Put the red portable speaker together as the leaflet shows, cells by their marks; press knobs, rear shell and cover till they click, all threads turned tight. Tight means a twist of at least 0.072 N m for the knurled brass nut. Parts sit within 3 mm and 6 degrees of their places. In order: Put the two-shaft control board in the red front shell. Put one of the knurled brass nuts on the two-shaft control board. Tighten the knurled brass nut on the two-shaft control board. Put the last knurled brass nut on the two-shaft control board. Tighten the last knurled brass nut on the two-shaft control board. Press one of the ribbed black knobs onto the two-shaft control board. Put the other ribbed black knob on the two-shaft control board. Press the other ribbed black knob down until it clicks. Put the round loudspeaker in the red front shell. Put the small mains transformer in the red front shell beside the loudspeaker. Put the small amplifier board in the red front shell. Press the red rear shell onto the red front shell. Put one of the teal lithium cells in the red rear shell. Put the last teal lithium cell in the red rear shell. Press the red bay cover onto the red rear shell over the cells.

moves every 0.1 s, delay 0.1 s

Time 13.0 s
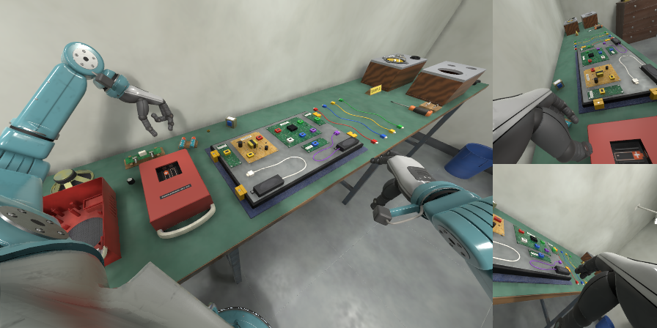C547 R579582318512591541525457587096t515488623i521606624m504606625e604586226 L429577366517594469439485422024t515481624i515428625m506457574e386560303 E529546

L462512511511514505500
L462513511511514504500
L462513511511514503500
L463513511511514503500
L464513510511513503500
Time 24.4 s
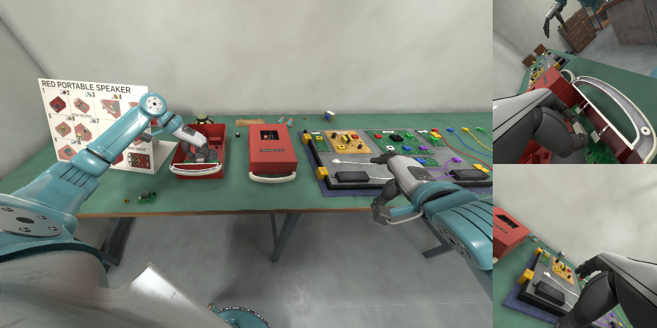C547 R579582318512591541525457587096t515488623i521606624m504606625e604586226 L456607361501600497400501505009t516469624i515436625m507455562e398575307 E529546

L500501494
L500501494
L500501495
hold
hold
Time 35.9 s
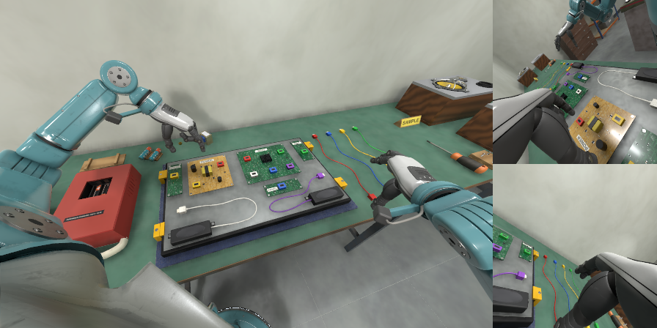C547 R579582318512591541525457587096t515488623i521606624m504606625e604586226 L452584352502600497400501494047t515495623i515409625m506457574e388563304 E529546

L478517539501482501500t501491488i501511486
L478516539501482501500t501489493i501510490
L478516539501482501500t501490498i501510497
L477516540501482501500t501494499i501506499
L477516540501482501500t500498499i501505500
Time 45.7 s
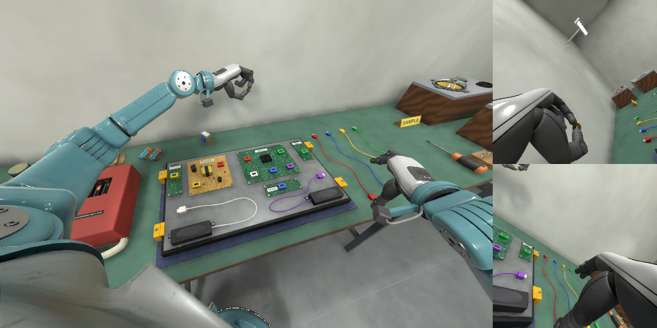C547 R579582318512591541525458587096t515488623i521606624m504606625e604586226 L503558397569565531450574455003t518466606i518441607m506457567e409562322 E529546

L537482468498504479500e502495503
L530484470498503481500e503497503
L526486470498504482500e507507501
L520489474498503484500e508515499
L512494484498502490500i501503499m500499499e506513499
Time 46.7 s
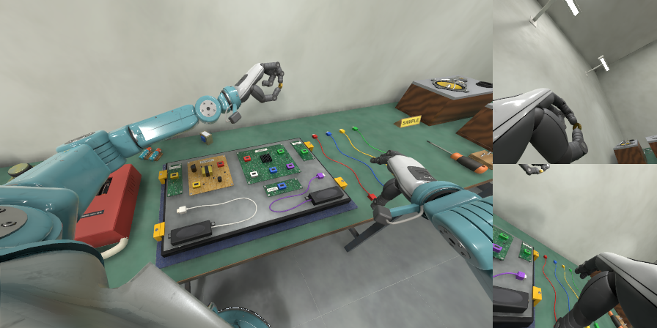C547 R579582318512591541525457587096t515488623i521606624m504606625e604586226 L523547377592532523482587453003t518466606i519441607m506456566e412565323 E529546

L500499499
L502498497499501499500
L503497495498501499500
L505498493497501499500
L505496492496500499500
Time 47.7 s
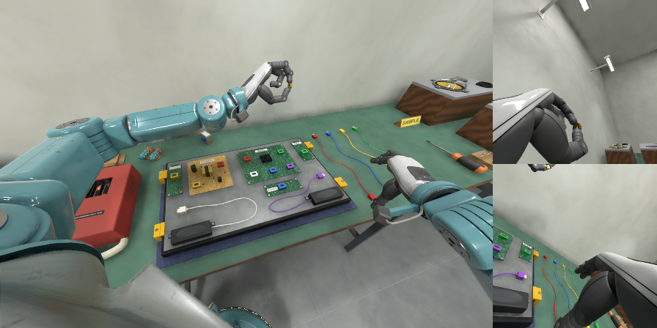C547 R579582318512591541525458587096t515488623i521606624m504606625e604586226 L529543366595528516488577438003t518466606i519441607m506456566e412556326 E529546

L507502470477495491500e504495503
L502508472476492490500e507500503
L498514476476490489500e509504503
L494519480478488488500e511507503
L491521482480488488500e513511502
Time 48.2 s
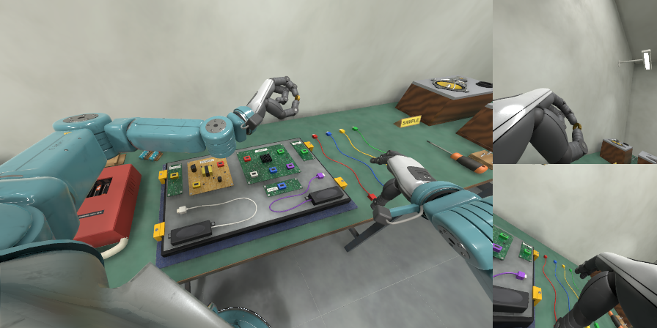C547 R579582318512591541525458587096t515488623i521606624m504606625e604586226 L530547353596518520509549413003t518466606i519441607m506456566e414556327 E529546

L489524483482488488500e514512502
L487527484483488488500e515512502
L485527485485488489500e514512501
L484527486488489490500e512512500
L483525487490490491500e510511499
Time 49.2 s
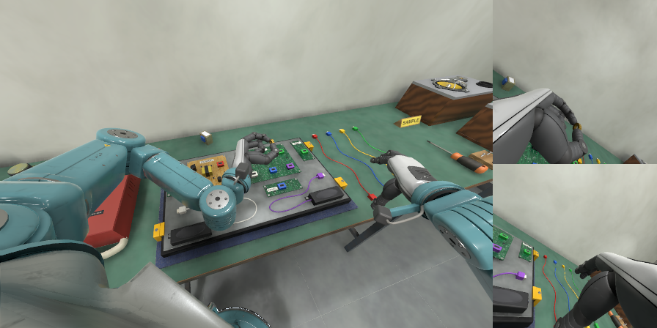C547 R579582318512590541525457587096t515488623i521606624m504606625e605586226 L516569340588500547547500412003t518466606i519441607m506456566e424566328 E529546

L500501501500500500500
hold
hold
R500500501499498500500
R499500503497496501500
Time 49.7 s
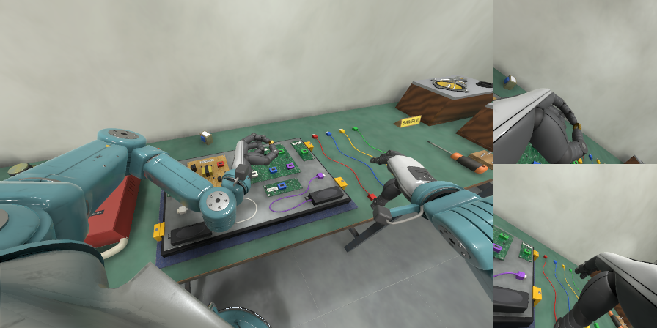C547 R579582318511591541525458587096t515488623i521606624m504606625e604586226 L516569340588500548548499412003t518466606i519441607m506456566e424566328 E529546

R498500507494492501500
R497500509492489501500
R496500511490486502500
R496499512489485502500
R495499512489485501500
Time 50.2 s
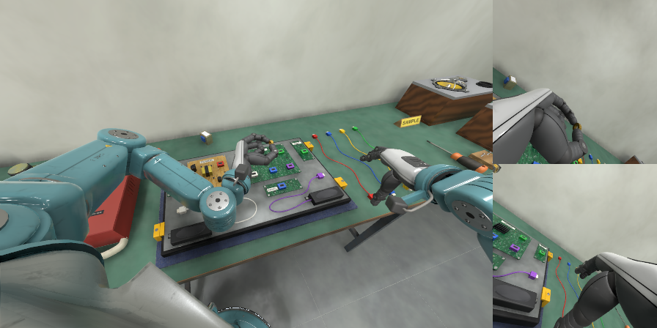C547 R577582322503596529509471595096t515488623i521606624m504606625e606581230 L516569340588500548548500412003t518466606i519441607m506456566e424566328 E529546

R495500512489484500500
R495500512489484499500
R495500512489485499500
R495501512490486498500
R496501510491487498500
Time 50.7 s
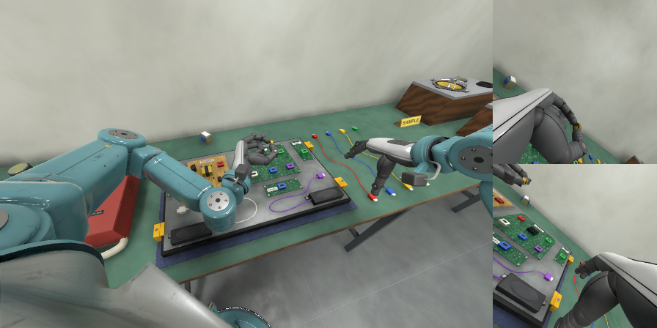C547 R574583328499600507478493597096t515488623i521606624m504606625e605571243 L516569340588500548548499412003t518466606i519441607m506456566e424566328 E529546

R496500507493491498500
R497499505496494499500
R499500502
hold
hold
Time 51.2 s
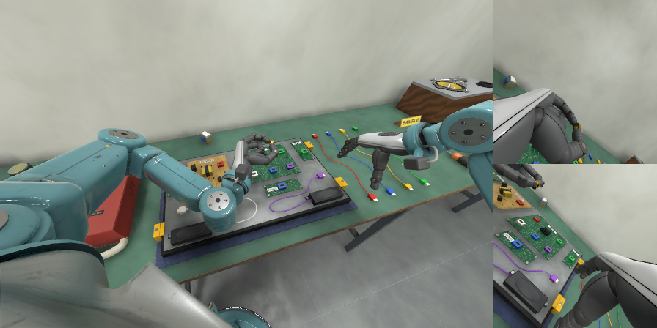C547 R573583330500600500468500595096t515488623i521606624m504606625e603568248 L516569340588500548548499412003t518466606i519441607m506456566e424566328 E529546

hold
B500500502
B498502507
B496504515
B493506523
B491508531
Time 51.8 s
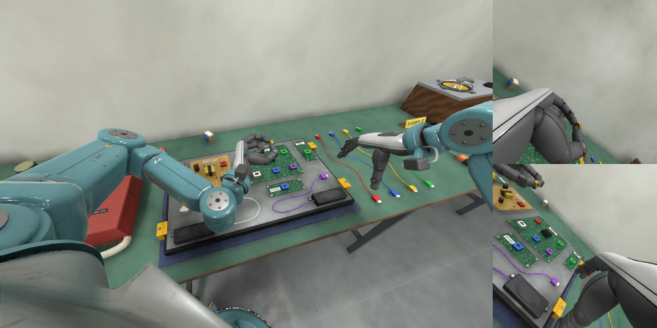C547 R573583330500600500468500595096t515488623i521606624m504606625e603568248 L516569340588500548548500412003t518466606i519441607m506456566e424566328 E529546

B489509538
B487511545
B485512552
B483514558
B482515563
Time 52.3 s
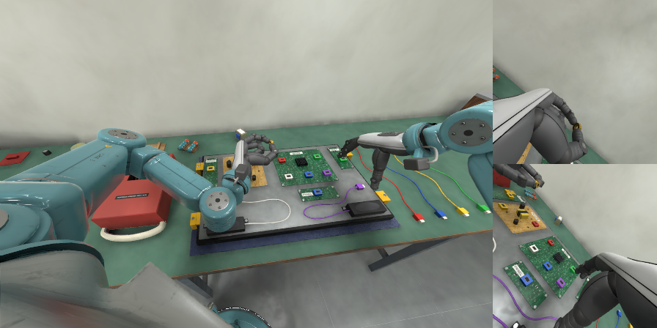C547 R573583330500600500468500595096t515488623i521606624m504606625e601568250 L516569340588500548548499412003t518466606i519441607m506456566e420566326 E529546

B480516567
B479517572
B478518576
B477518578
B476518580
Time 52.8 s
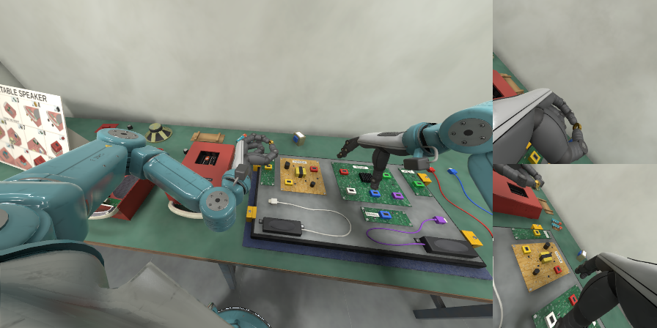C547 R573583330500600500468500595096t515488623i521606624m504606625e601568251 L516569340588500547547499412003t518466606i519441607m506456566e419566325 E529546

B476519581
B476519582
B476519582
B476519581
B476518579
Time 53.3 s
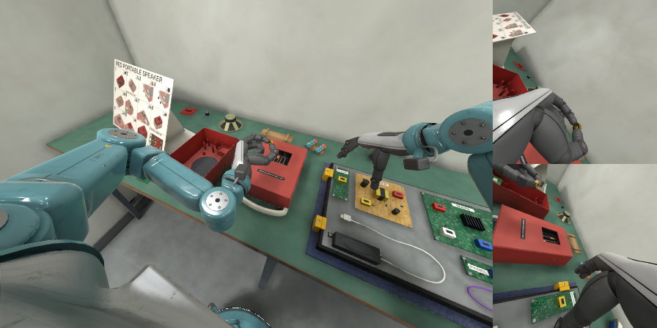C547 R573583330500600500468500595096t515488623i521606624m504606625e603568248 L516569340588500547547499412003t518466606i519441607m506456566e424566327 E529546

B477518576
B479517573
B480516569
B481515564
B483514559
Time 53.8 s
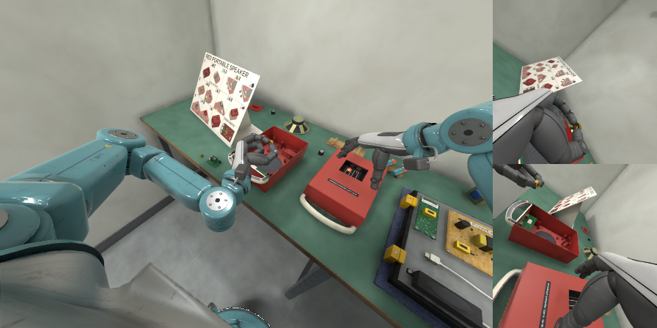C547 R573583330500600500468500595096t515488623i521606624m504606625e603568248 L516569340588500547547499412003t518466606i519441607m506456566e424566327 E529546

B485513553
B487511547
B489509540
B491508533
B493507525
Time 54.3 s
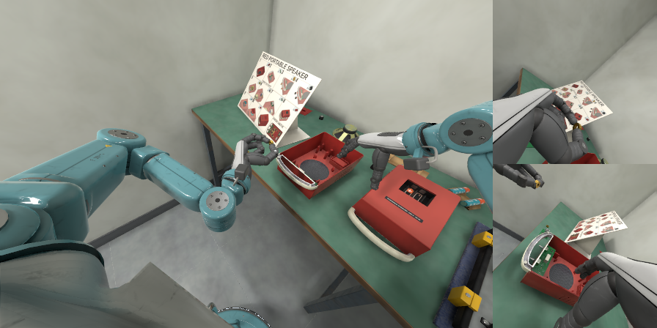C547 R573583330500600500468500595096t515488623i521606624m504606625e604568248 L516569340588500547547499412003t518466606i519441607m506456566e425566328 E529546

B495505517
B497502509
hold
hold
hold
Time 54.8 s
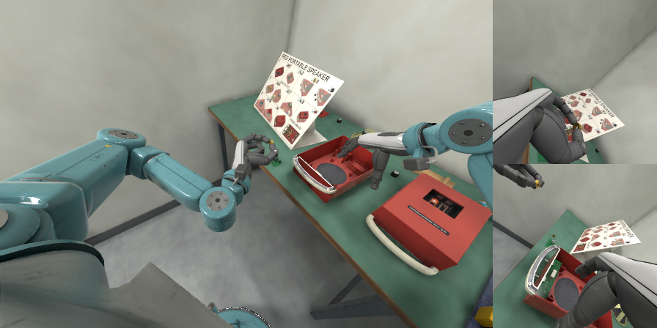C547 R573583330500600500468500595096t515488623i521606624m504606625e603568248 L516569340588500547547500412003t518466606i519441607m506456566e424566328 E529546

hold
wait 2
Ri499500500m500495500
Ri497500500m500471496
Ri495500500m501446477
Ri495500500m502447460
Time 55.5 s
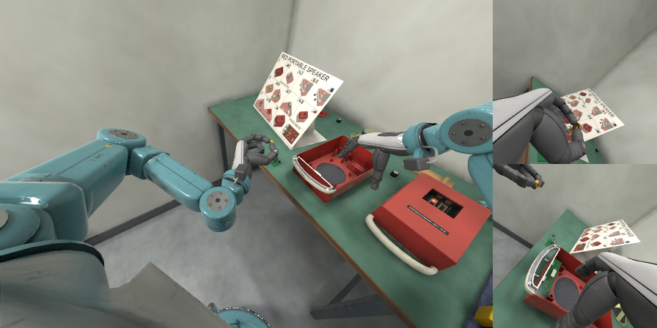C547 R573583330500600500468500595096t515488623i520606624m504597625e603568248 L516569340588500548548499412003t518466606i519441607m506456566e424566328 E529546

Rm502467455
hold
hold
Rm500499496
Rm500500498
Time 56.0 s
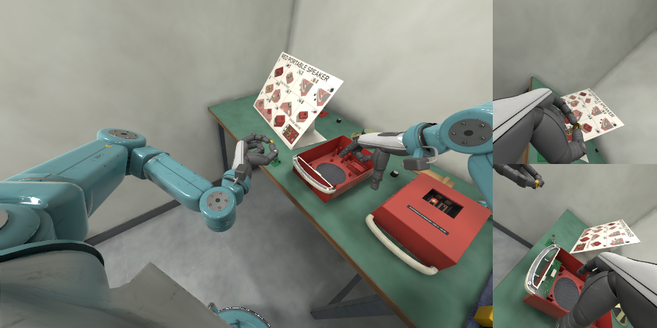C547 R573583330500600500468500595072t515488623i515605624m506544576e603568248 L516569340588500548548499412003t518466606i519441607m506456566e424566328 E529546

hold
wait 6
R497501504500498500500t500501500i500495501 L503505498
R492503509500496500500t500506502i500488502 L507511496e507514496
R484506517500492500500t500511501i500484501 L514521494e513524492
R478508523500488500500t500515501i500486500 L520531491e518533488
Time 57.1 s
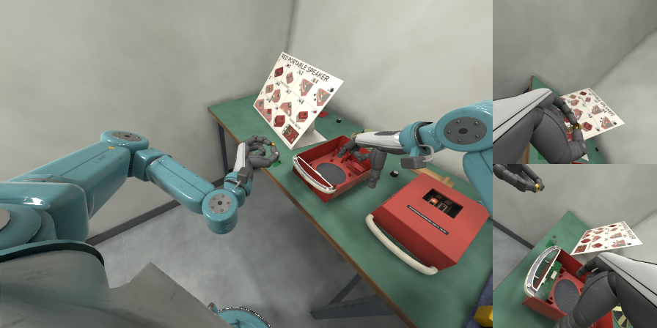C547 R571583332500600500466500594068t515489623i515600625m506544574e602567250 L517571339588500548548500412003t518466606i519441607m506456566e426568327 E529546

R475511527500486500500t500512500i500488500 L524538488e523536484
R475515527500487500500t500510500i500488500 L526542486500499500500e527533484
R481520521500490500500t500511500i500488500 L527543486e529527484
R489524513501494499500t500512500i500495500 L527543486e529523484
R495526505501497500500t500510500i500496500 L527540488e528520483
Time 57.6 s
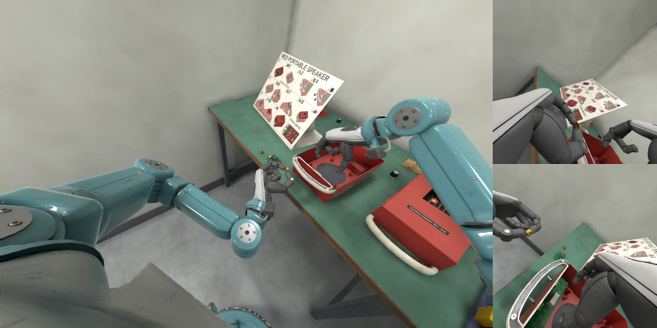C547 R559590344500600499446501584039t515508625i515578625m506544574e591565261 L530591333587499549549500413003t518466606i519441607m506456566e439585319 E529546

R498526501t500502500i500495500 L527537490e528518483
R500523500500500500500t501516497i502479495m500500498 L526528496e525512487
R500519500t500502500i500499500m499500500 L524518501e522506491
R500515500t500509499i500495499m500500499 L521508506
R500511500t499496501i499511502m500500501 L517503508
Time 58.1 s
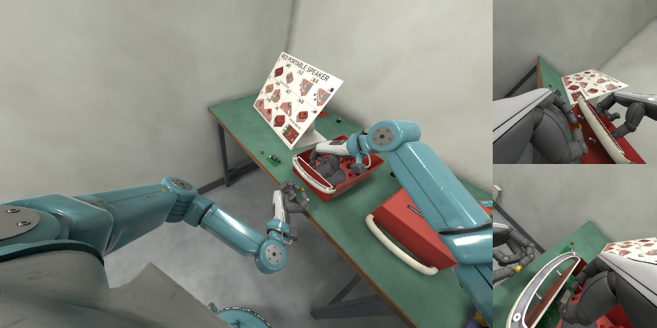C547 R558603346500600500444500583015t516523624i516563623m506544573e588570260 L544608330587499549549500413003t518466606i519441607m506456566e453593312 E529546

R500507500 L513500507
R500504500 L509500505
R500502500 L505500503
L503500502
L502499501
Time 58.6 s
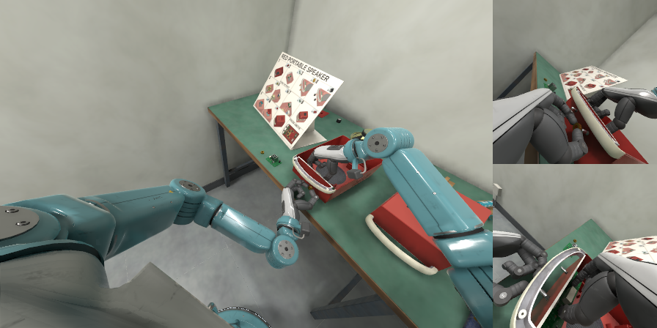C547 R558607346500600500444500583024t515520624i515574625m506544574e588572259 L550609333587500548548500413003t518466606i519441607m506456566e458593311 E529546

hold
hold
hold
Rt500507500i499495500
Rt500513500i500490500
Rt500513500i500489500
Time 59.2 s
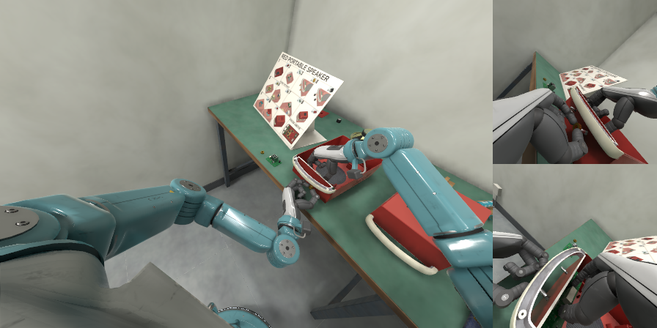C547 R558607346500600500444500583017t515525625i515570625m506544574e588572259 L551609333588500548548500412003t518466606i519441607m506456566e458593311 E529546

Rt500505500i501489500
Rt501507498i501493498
Rt503525490i504476490m500500498
Rt505542479i507463480m500500497
Rt506546474i508459475
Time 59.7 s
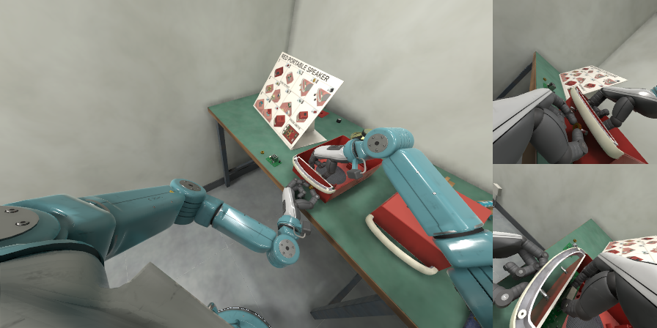C547 R558607346500600500444500583009t515530624i515565625m506544572e588572259 L551609333588500548548500412003t518466606i519441607m506456566e458593311 E529546

Rt506546474i509458475m500500497
Ri509457475m500500497
Rm500500497
Rt506544475m500500497
hold
R499502500i509457475m500500497
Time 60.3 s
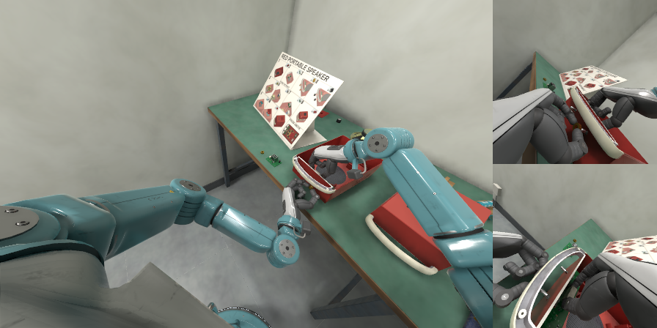C547 R558607346500600500444500583008t515531624i515565625m506544567e588572259 L551609333587500548548500413003t518466606i519441607m506456566e458593311 E529546

R499504500
R499507499t506543476m500500497
R498510499
R498512499
R498512498m500501499
R498512498 L500501501
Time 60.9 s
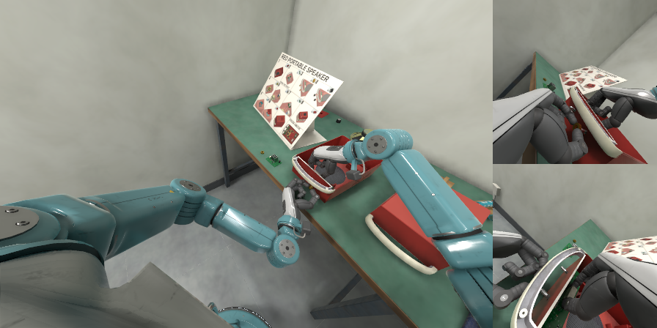C547 R558607346500600501444499583008t515531624i515565625m507544564e588573259 L551609334588500548548500412003t518466606i519441607m506456566e458593311 E529546

hold
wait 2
L501500502
R497511498 L501501503500499500500
L501501504
L501501503
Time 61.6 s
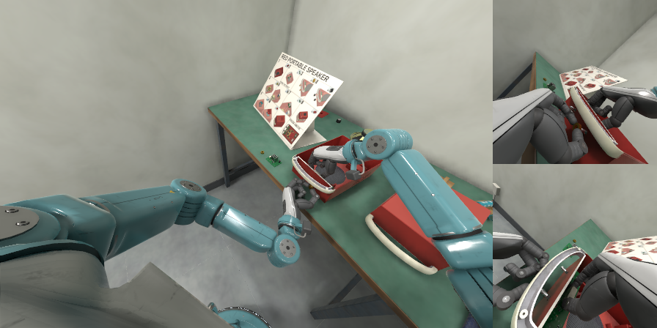C547 R558607346500600501444499583009t515531624i515565625m507545563e588573259 L551609334587500549549500413003t518466606i519441607m506456566e458593311 E529546

L501500502
hold
L500500501500500501500
hold
hold
Lt501497499i500504498
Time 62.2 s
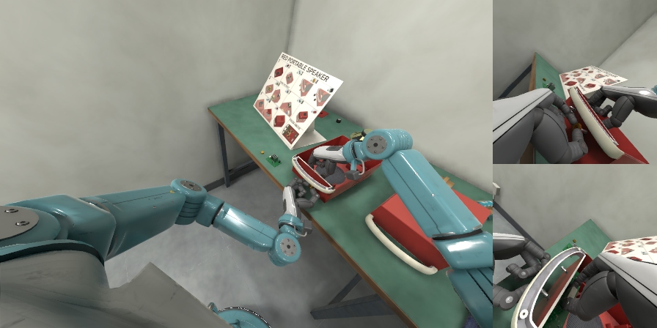C547 R558607346500600501444499583009t514531624i515565625m507545563e588573259 L551609335587500549549500413003t518466606i519441607m506456566e459593311 E529546

L501500501m500500499
L502500502500500499500m500500498
L504501502t501496499m500499497
L504501503i501504498
L504501503
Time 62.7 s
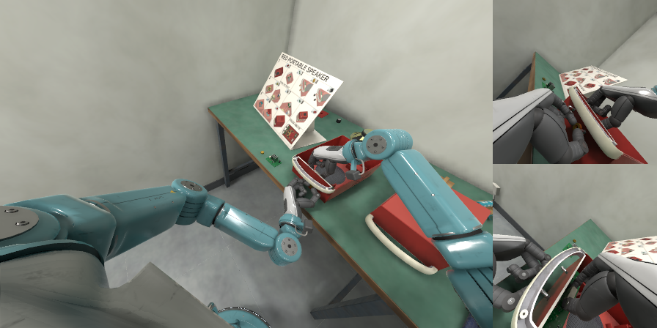C547 R558607346500600501444499583009t514531624i515565625m507545563e588573259 L552609335587500549549500413003t519466606i518442607m506455564e460593311 E529546

L504500503
L504500503
L504500503
L505500503
L505500503
